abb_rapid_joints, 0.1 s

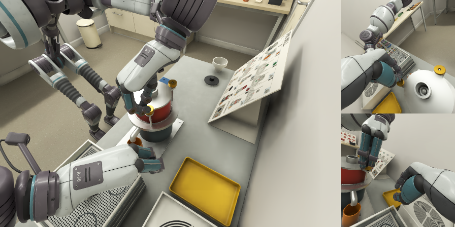R joints -39 115 70 83 153 -41 -51, 856 -355 181, 15 46 -88, 69 58 43, 15, tips 21 40 153, 30 76 154, 6 75 154. L joints 124 2 -66 62 105 -85 -48, 778 -236 228, 0 -2 -100, 32 95 -2, 0, tips 26 -60 148, 33 -71 155, 8 -57 148. Torso joints 286. Base. Camera 978 -443 540, -31 55 -77, 87 50 1
T_ROB_R: MoveAbsJ [-39.1,115.1,69.7,82.8,152.8,-40.7,-51.5], vmax, fine, tool0;
T_ROB_R: g_MoveTo 14.7;
T_ROB_R: Set_thumb [21.4,40.3,153.4];
T_ROB_R: Set_index [29.7,75.6,154.2];
T_ROB_R: Set_middle [6.0,75.3,154.1];
T_ROB_L: MoveAbsJ [123.8,2.5,-66.5,62.1,105.4,-84.5,-48.5], vmax, fine, tool0;
T_ROB_L: g_MoveTo 0.0;
T_ROB_L: Set_thumb [25.9,-60.1,148.4];
T_ROB_L: Set_index [33.4,-70.9,155.3];
T_ROB_L: Set_middle [7.6,-57.1,147.8];
Set_torso [285.6];
Set_base [0.0,0.0,0.0];

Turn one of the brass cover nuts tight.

T_ROB_R: MoveAbsJ [-39.1,115.2,69.7,82.8,152.7,-40.6,-51.4], vmax, fine, tool0;
T_ROB_R: g_MoveTo 14.8;
T_ROB_R: Set_thumb [21.6,40.3,153.4];
T_ROB_R: Set_index [29.7,75.5,153.9];
T_ROB_R: Set_middle [6.0,75.6,154.4];
T_ROB_L: MoveAbsJ [123.6,2.6,-66.5,62.3,105.3,-84.3,-48.1], vmax, fine, tool0;
T_ROB_L: g_MoveTo 0.3;
T_ROB_L: Set_thumb [25.5,-77.6,139.9];
T_ROB_L: Set_index [29.8,-51.6,147.5];
T_ROB_L: Set_middle [7.6,-54.5,146.9];
Set_base [-0.2,-0.1,0.0];
